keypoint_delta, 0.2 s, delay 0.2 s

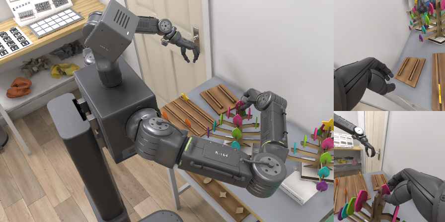R 172 919 966, -49 83 27, 26 -16 95, 14, tips 11 28 104, 18 55 106, 4 54 105, -10 61 102, -23 63 92. L -10 958 1341, 9 98 -19, -99 11 10, 14, tips 10 -28 104, 17 -55 106, 3 -54 106, -11 -61 102, -23 -63 92. Base. Camera 1139, -9 69 72, 99 13 0

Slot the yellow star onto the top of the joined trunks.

R514478496501498506499499497t500500500i500500500m500500499l500500500 L500500500t500501500m500499500r500500500l500500500 B500500500
